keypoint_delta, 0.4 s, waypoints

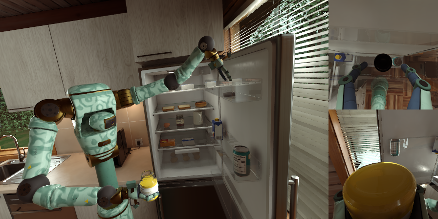R -71 372 468, 100 0 7, -7 0 100, 30, tips 0 -25 95, 0 16 94. L 273 36 684, 47 88 -2, -5 0 -100, 53, tips 0 34 98, 0 -30 99. Camera 1661, -2 20 98, 99 12 0

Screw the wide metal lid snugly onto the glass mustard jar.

R500499500499501515501501486t500525492i500464476 L532550498447520488449520519t500506498i500490498
